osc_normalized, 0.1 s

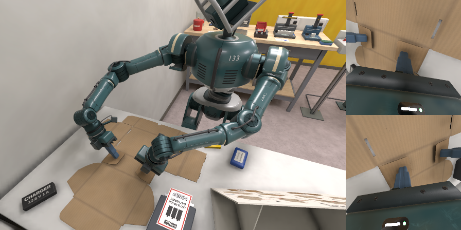R 553 -282 23, 0 43 -90, 0 90 43, 0. L 552 -134 23, 1 -44 -90, -2 90 -44, 0. Base. Camera 823 128 628, -67 -33 -66, -44 90 0

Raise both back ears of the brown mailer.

[-0.001, -0.003, 0.007, -0.007, -0.002, -0.001, 1.00, -0.002, 0.002, 0.006, 0.011, 0.000, 0.000, 1.00, 0.000, 0.000, 0.000]
